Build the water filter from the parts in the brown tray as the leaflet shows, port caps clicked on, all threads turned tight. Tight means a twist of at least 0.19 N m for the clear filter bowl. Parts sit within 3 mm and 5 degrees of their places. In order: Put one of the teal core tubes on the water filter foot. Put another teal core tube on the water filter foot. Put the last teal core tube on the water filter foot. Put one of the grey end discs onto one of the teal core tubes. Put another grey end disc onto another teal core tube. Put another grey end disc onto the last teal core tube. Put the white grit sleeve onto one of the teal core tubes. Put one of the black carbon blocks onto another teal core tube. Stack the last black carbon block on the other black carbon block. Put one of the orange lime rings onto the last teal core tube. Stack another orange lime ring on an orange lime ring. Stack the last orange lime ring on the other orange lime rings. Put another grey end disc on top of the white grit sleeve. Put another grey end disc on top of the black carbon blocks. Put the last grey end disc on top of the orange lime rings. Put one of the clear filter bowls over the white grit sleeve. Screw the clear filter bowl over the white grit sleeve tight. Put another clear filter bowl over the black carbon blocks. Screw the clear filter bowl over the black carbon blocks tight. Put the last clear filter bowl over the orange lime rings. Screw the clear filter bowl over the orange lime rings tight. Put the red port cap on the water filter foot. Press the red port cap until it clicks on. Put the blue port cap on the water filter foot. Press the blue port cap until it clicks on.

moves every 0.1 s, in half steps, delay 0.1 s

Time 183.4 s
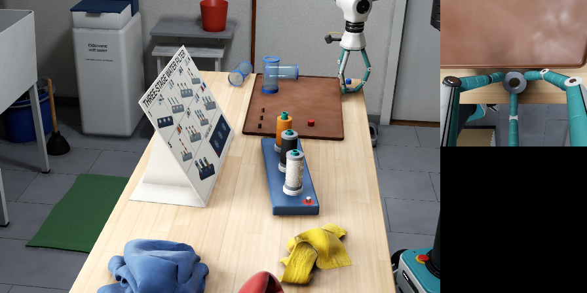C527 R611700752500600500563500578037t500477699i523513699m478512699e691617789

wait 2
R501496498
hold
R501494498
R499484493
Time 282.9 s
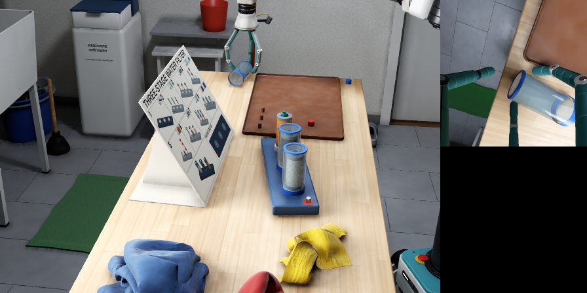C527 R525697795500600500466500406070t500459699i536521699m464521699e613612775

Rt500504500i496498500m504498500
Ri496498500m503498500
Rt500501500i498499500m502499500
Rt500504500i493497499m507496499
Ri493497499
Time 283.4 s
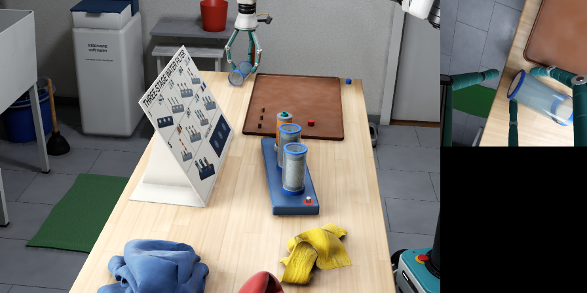C527 R525697795500600500466500406061t500465699i534519699m467518699e613612775

Rt500505500i492496499m508496499
hold
R503490495t500497500i496500500m502501500
R502478492i495501500m503502500
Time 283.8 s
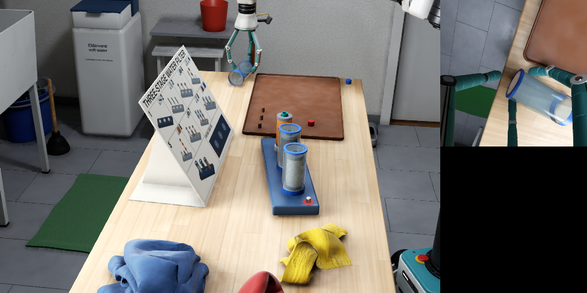C527 R525697795500600500466500406056t500470699i533517699m468515699e613612775

R500464487493500501500m503502500
R498452481482500505500i494500500m504501500
R497446474474500508500i493499500m505501500
R495446469472500509500i493499499m506500499
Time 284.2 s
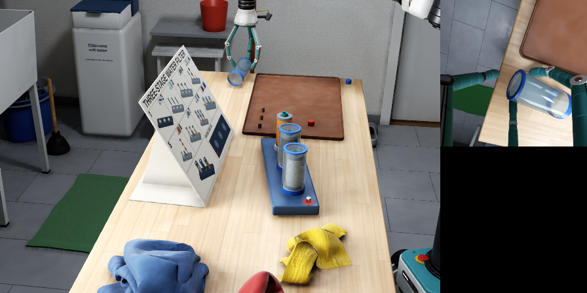C527 R524693794499600498466497406060t500466699i533518700m467518700e613611775

R494448462473500510500i493499499m507500499
R490450456474500508500i493499499
R488456450487500505500i492499499m508499499
R488460450505500498500
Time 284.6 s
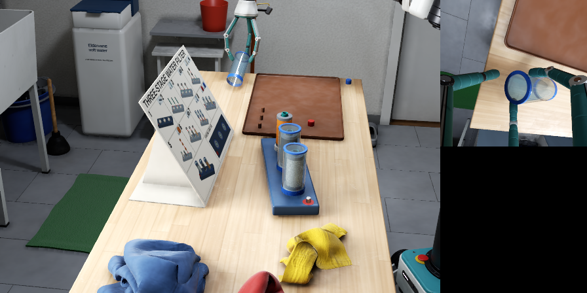C527 R522685787494598482467481408060t500466699i532518700m467519700e614611776

R489466448524500491500i492499498m509498498
R489468448536500488500i491498498
R488472450542500486500m510498498
R489476448542500486500m510498498
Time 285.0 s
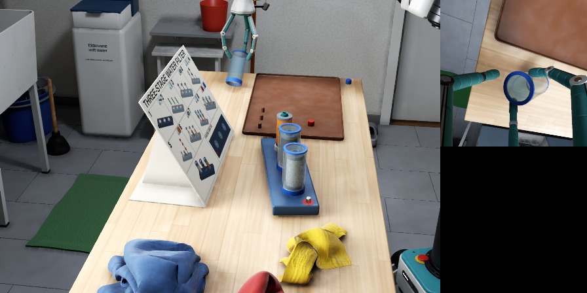C527 R519680781498600492466492406059t500466699i532517700m468518700e611607774

R488480450542500486500i490499498m511498498
R487484448542500486500
R486488449536500490500m511498498
R489492453520500494500i489498498m512498498
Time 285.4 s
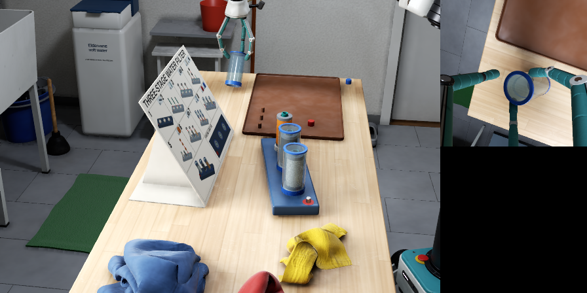C527 R517678775506599514466515407059t500466699i532518700m468518700e605602767

R492496461502500501500i488498498
R495500469484500506500
R493506472472500509500m513497498
R495510473464500512500i487499498
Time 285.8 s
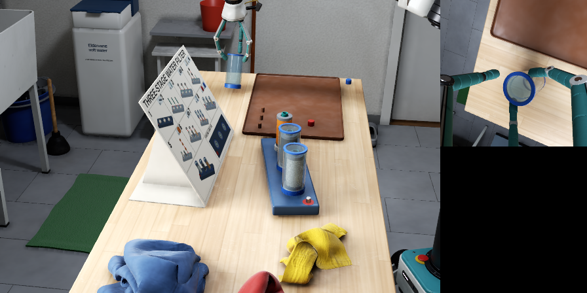C527 R515677769506598518467519408058t500466699i532517699m468518699e601601763

R495510478468500512500m514498498
R498506486479500508500m514498498
Ri486499498
Rm515498498
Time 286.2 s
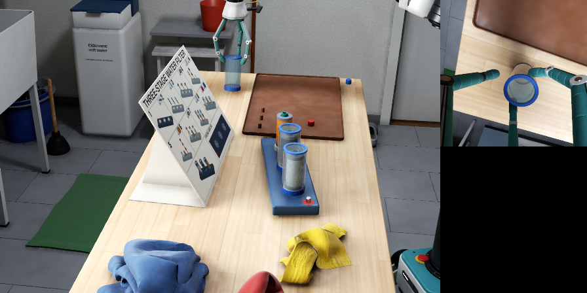C527 R514679765501600501466501406058t500466699i532517699m468517699e603604767

hold
Ri485499498
Rm516498498
Rt500493501i491502499m510502499
Rt500490501i495505499m506504499
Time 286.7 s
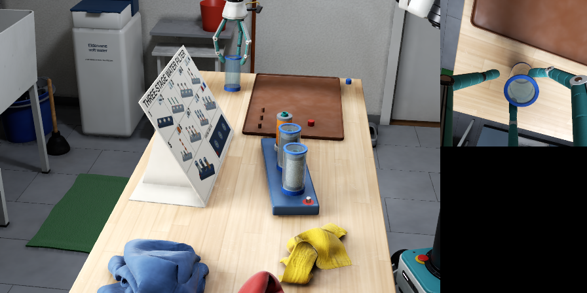C527 R513679764500600500466500406058t500466699i531518699m468517699e604604767

Rt500492500i496505499m505504499
Ri497503499m503503499
Ri498501499m502501499
Rm501500499
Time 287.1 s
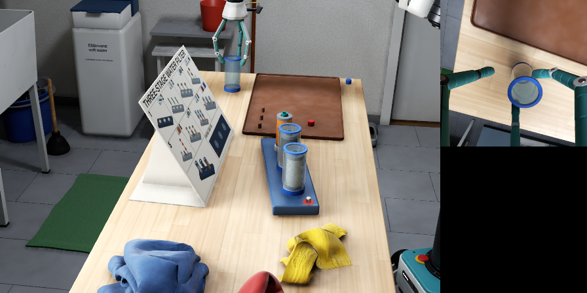C527 R513679765500600500466500406070t500456699i533524699m468523699e604604767

Ri499499500m500499500
Ri500499500m499499500
R503496493i501498500m499499500
R500496485i502498500m498499500
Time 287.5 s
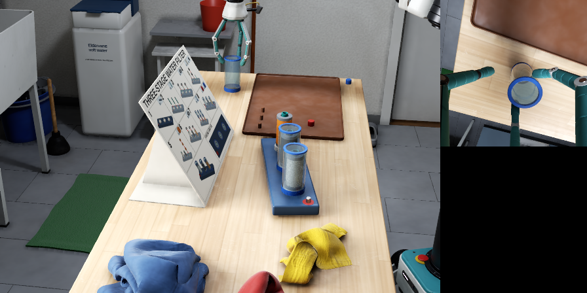C527 R513679765500600500466500406071t500456699i534523699m466523699e604604767

R498496477i503499500m496499500
R495494473i503500501m496500501
R496494471i503500501
R496494471
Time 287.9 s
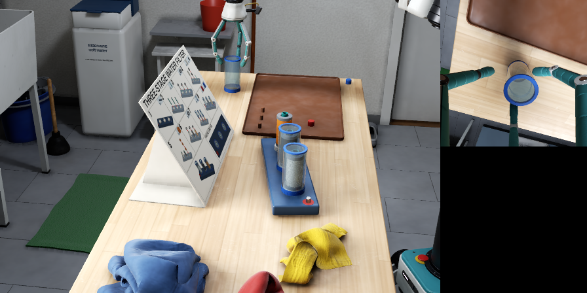C527 R513679762500600500466500406075t500456699i537522699m462522699e603604766

R498496475
R499496482
hold
hold
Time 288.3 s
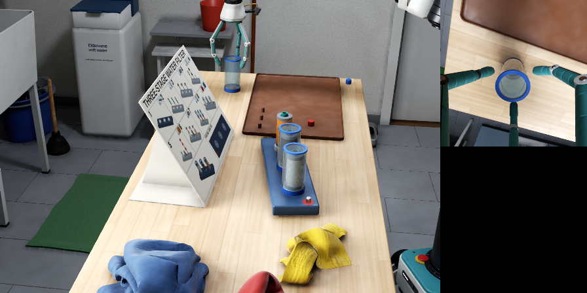C527 R512679758500600500466500406076t500456699i538522700m462522700e602604765

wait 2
Rt500505500i495498500m504497500
hold
Rt500505500i495498500m504497500
Rt500505500i495497500m505497500
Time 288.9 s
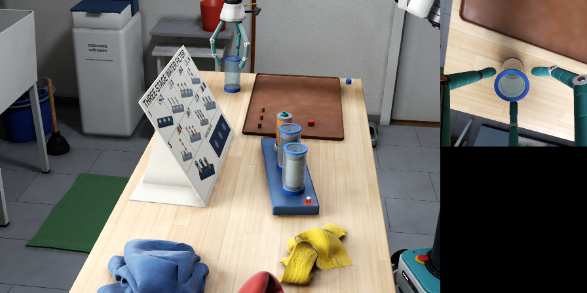C527 R512679758500600500466500406068t500460699i535520700m464520700e602604765

Rt500505500m505497500
Rt500505500i495497500m505497500
Rt500505500i495497500m505497500
Rt500499500i495497500m505497500
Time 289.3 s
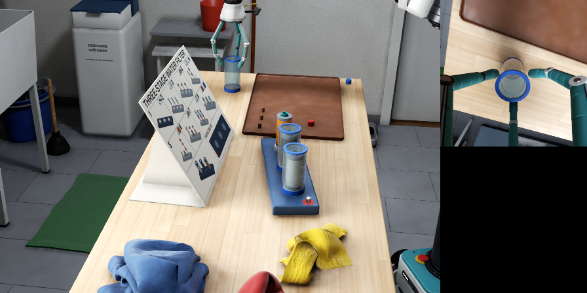C527 R512679758500600500466500406058t500465699i530518700m469517700e602604765

Ri499499500m501500500
Rt500507499i493496498m507496498
Rt500513498i486492496m514493496
Rt500516496i481490494m519489494
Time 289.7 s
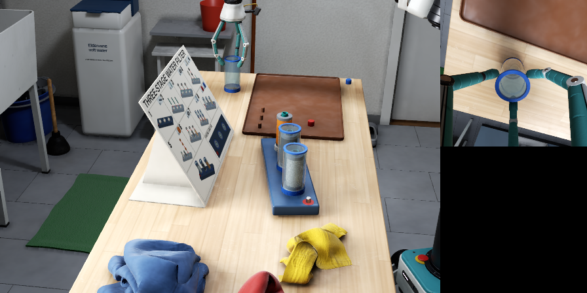C527 R512679758500600500466500406053t500466700i527515700m472516700e602604765

R503488497i481489494m519489494
R503474497
R506454487500494500500t500513497e498482495
R510438474500486500500m518489495e501476494
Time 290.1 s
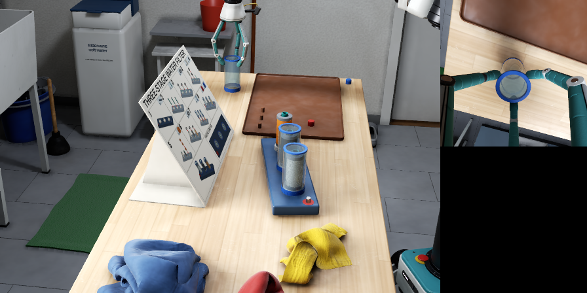C527 R512678758500600500466500406050t500468699i526515699m473516700e602603765

R515432454500470500500e503474495
R521438437500450500500e499476493
R524448425500428500500
R526458415500406500500
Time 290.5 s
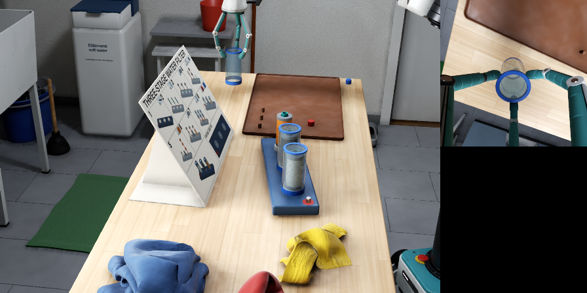C527 R513669753500600500478500402050t500468699i526515699m473516700e602599765

R528464411500388500500
R529468410498376499500
R529470410498370499500i481490494m518488494
R529470410498368499500e489490486
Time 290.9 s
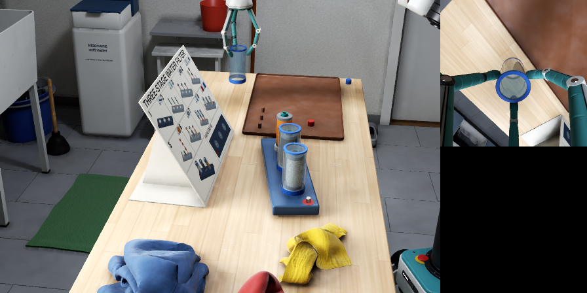C527 R516664742500600500523500403050t500468699i526515699m473516700e603597764

R527470409500366500500e490486484
R527470409500366500500
R527470409500364500500
R529472410500364500500i482490495m519490495
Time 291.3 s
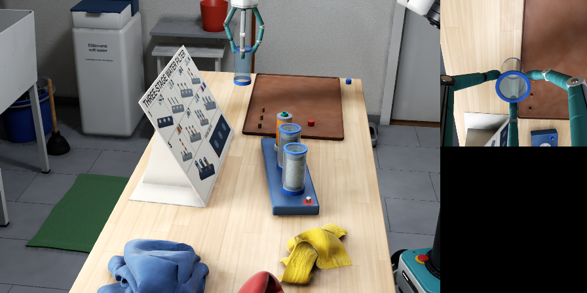C527 R519660728500600500580500441050t500468699i526516699m472516699e601595762

R528472411498364499500
R529472410498364499500
R527470409498364499500e481490474
R527472409500366500500e480488471
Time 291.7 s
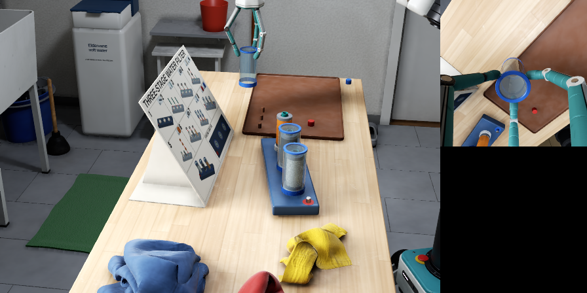C527 R523656713500600500598500517050t500468699i526516699m473516700e599593759

R529472410500366500500e479486468
R529472410500366500500e477488465
R529472410500364500500e477490465
R527470409498364499500e476492462
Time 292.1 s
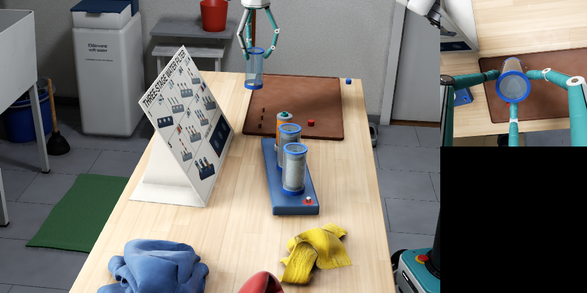C527 R526652699500600500563499578050t500468699i526516699m473516700e595591754

R529472410498364499500e477492463
R527472409498364499500
R528472411499364502500
R527470409499364502500
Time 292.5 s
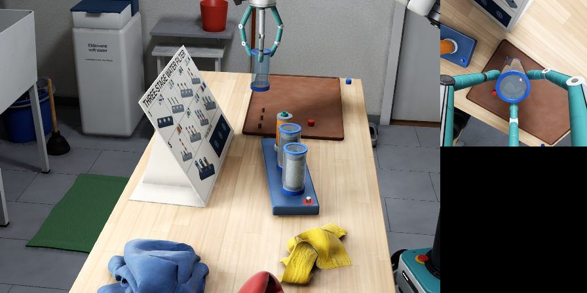C527 R530648687500600500505500600050t500468699i526516699m473516700e591589748

R528472411500366500500
R529472410500366500500
R527472409500364500500e476492447
R527472409500364500500e478488443
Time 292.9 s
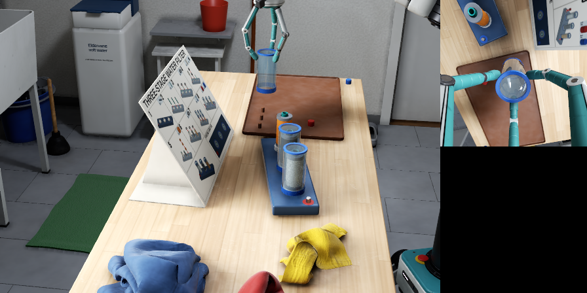C527 R533644671500600500432500573050t500468699i526515699m473517700e587588740

R528470411500364500500
R529472410500364500500
R529472410498368499500
R527472409498374499500i482491495m518488494
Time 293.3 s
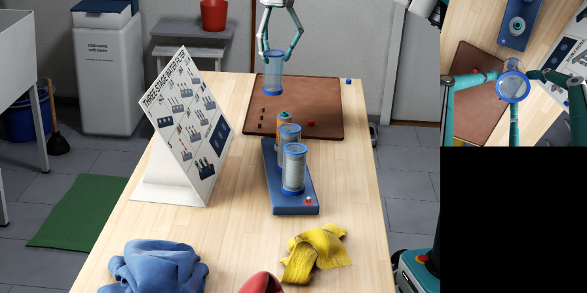C527 R536640659500600500402500519050t500468699i526515699m473517700e583586731

R527476409500386500500
R529480410500402500500
R527496413500424500500
R524514425500446500500e487504448
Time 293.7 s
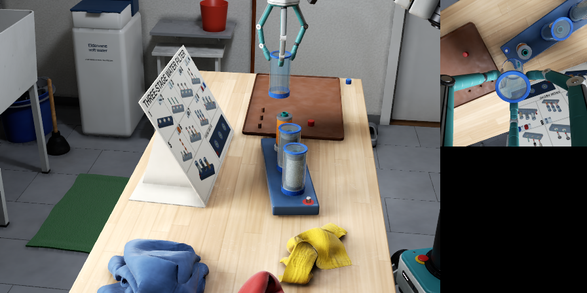C527 R540637646500600500411500455050t500468699i525516699m473517699e580586721

R517528444500468500500
R512532466499482502500
R508526482
hold
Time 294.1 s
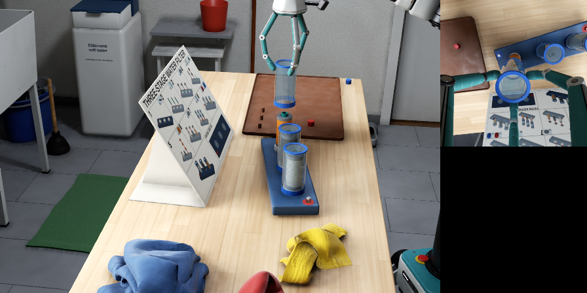C527 R543640634500600500428500430050t500468699i525516699m473517699e578586714

hold
hold
hold
R503498499
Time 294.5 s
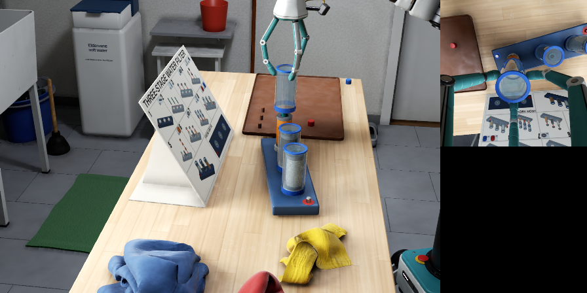C527 R543642633500600499429499429050t500468699i525516699m473517699e577587714

hold
hold
R503498499
hold
R502500501
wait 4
R504500495503500499500
R503506493
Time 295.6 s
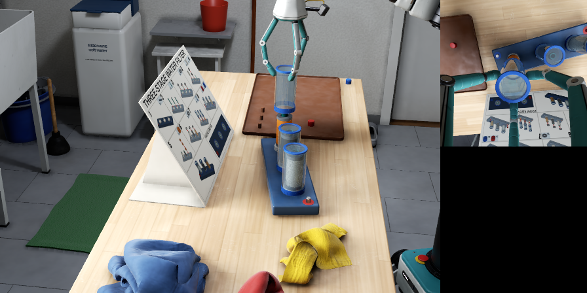C527 R543642634500600499429499429050t500468699i525516699m473517699e577588714

R503512493
R503514495
R503516499i482492495m518487494
R503516499
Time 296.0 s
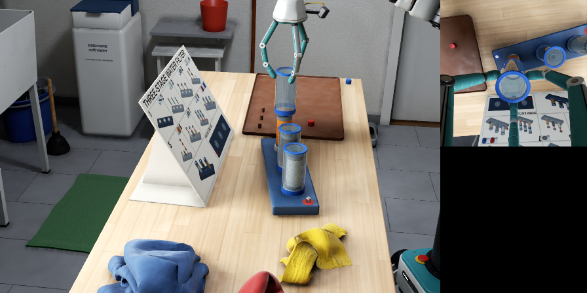C527 R543644633500600500429500429050t500468699i525516699m473517699e577588713

R503518499
R503520499
R503526499
R503534497
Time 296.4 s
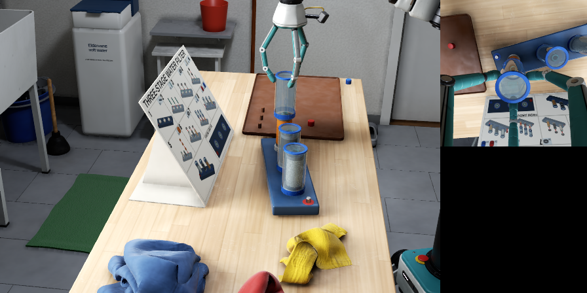C527 R543647633500600500429500429050t500468699i524516699m472516699e577590714

R503546497i484490496m519489495
R503556497
R503560499
R503562499
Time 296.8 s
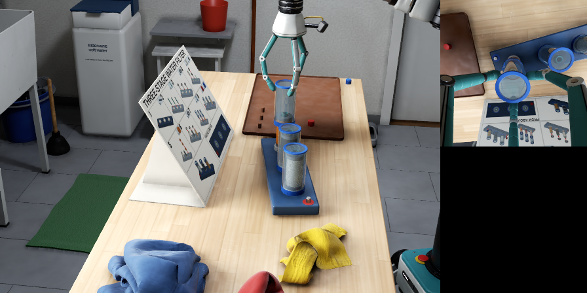C527 R543654633500600501429500429050t500468699i525516699m472516699e576593714

R503556499
R503548497
R503538499
R503528499
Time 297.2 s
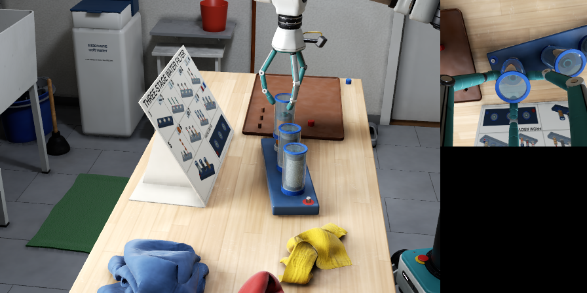C527 R543663633500600501429501429050t500468699i525516699m472516699e575598715

R503520499
R503516499
R503514499
R503512499
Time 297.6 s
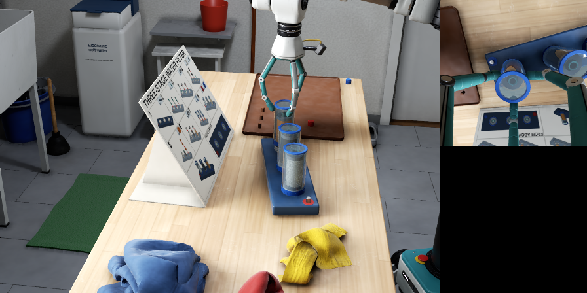C527 R543667633500600500429500429050t500468699i525516699m472516699e574600716

hold
hold
Rt499513497m520488494
R503498499
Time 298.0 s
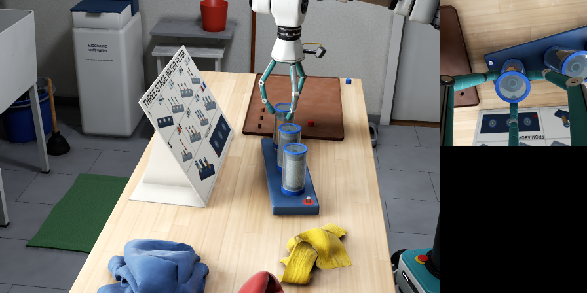C527 R543669633500600500429500429050t500468699i525516699m472517699e574601716

hold
Rt499513497m519489494
R503498499500508500500
R503498499500546500500e502492501
R501498498500588500500
R501498498500624500500
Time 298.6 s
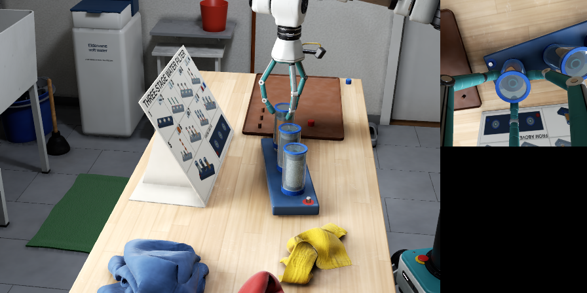C527 R543669633500600500422500437050t500468699i526515699m473517699e574601716

R501500498500642500500
R501500498500650500500t499513497i483492495m518487495
R503498499500654500500e503484499
R503498499500654500500
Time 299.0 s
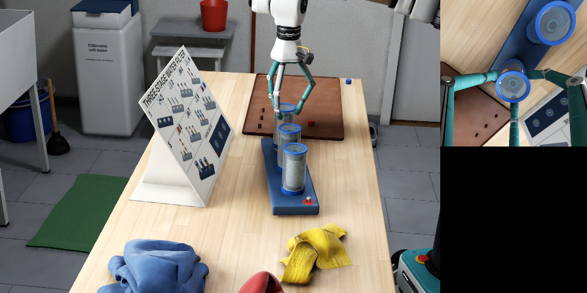C527 R543669633500600500400500505050t500468699i526515699m473517699e575599716

R502498501500654500500
R502498501501654498500
R502500501501654498500
R504498500500654500500e504486502
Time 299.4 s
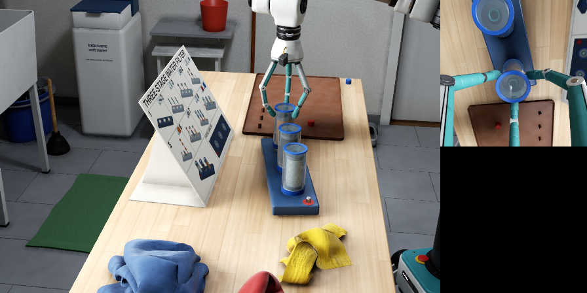C527 R542669633500600500435501576050t500468699i526515699m473517699e575596716

R504498500500654500500
R504498500500654500500
R504500500500654500500
R504498500500654500500
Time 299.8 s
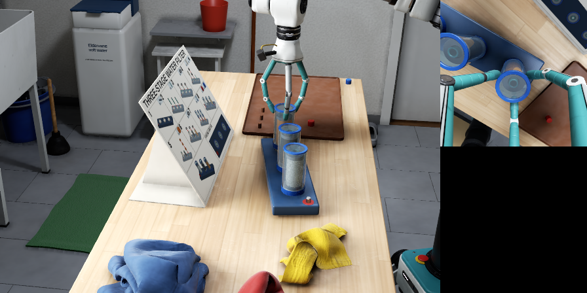C527 R542669634500600499510501599050t500468699i526515699m473517699e576594716

R504498500500654500500
R505498498500654500500i483493496m518486495e507476499
R505498498500654500500
R505498498500654500500
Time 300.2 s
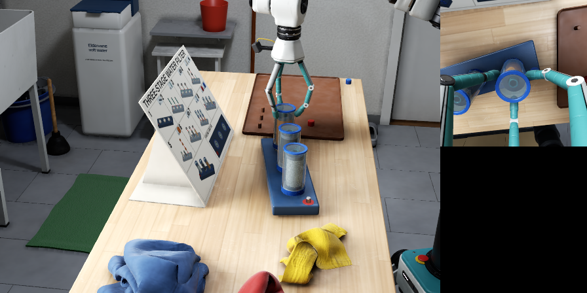C527 R543669634500600500579500561050t500468699i526515699m473517699e577592716

R505498498500654500500
R503500497500654500500e507476494
R503498497500654500500
R503498497500654500500
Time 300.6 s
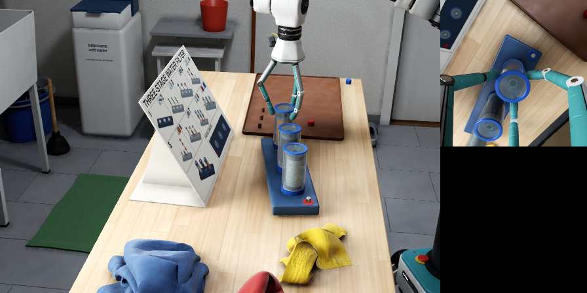C527 R543670634500600500599500485050t500468699i525515699m473516699e578587716

R504498495500654500500
R503498497500654500500
R502500496500654500500
R502498496500654500500e509470485
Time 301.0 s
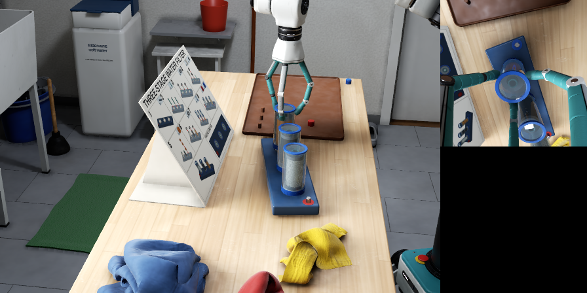C527 R543670633500600500565500424050t500468699i525515699m473516699e579583714

R502498496502646501500
R502498496502610501500
hold
hold
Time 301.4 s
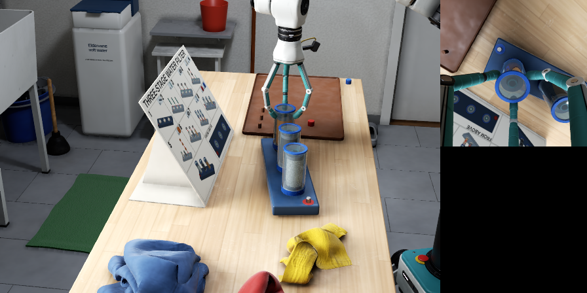C527 R543670633500600501490501401050t500468699i525516699m472516699e580579712

R503498499500510500500
hold
hold
Rt499510498i488495497m514491496
R503498499500498500500t500503499i496498499m505497499
